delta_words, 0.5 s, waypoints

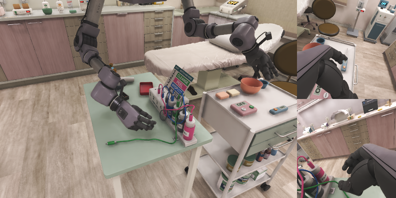R 9 487 557, 78 58 25, 30 0 -95, 25, tips 15 27 124, 22 67 126, 5 67 125, -11 40 66, -27 38 59. L 529 360 699, 36 71 -61, -68 -25 -69, 96, tips 15 12 123, 26 -105 124, 5 -106 125, -16 -106 122, -40 -102 103. Base. Camera 623, 0 57 82, 100 0 0

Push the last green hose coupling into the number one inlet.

R left 136 down 44 away 4 tipnear 10 cw 2 tipleft 34 open 1t500500500i500500500m500500500r500500500l500500500 L right 0 tipaway 0 B500500500
